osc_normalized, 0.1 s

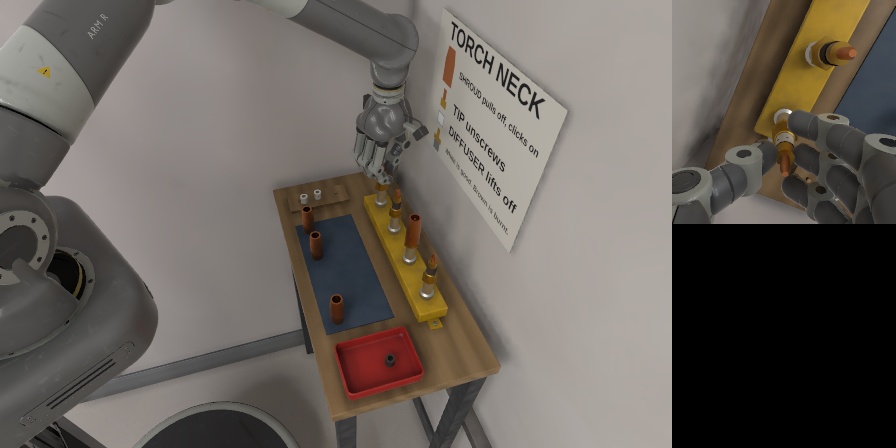R 710 25 1002, 0 0 -100, -99 12 0, 11, tips 0 -17 176, 30 11 176, 0 17 178, -30 10 176. Base. Camera 126 -442 1611, 47 50 -73, 71 -71 -3

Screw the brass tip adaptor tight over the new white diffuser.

[-0.002, 0.001, 0.000, 0.000, 0.000, 0.323, 0.81, 0.000, -0.010, 0.001, 0.000, 0.015, 0.001, 0.000, 0.013, 0.000, 0.000, 0.014, 0.000, 0.000, 0.000, 0.000]
